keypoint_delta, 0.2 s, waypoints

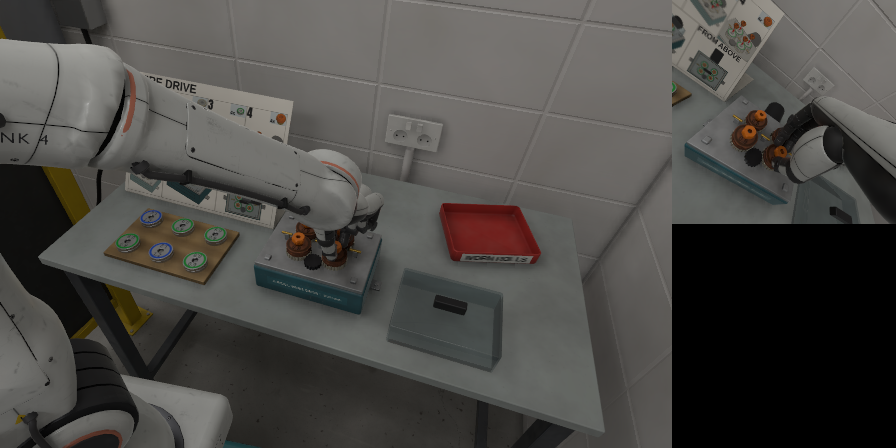R 21 575 554, 2 100 5, 28 -6 96, 17, tips 21 47 177, 34 86 178, 8 85 178, -14 61 79, -31 59 72. Base. Camera 699, 3 68 73, 100 -4 0

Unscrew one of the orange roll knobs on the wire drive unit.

R504499500504500514484502487t500514496i499493498m500494497r500500500l501500500 B500500500
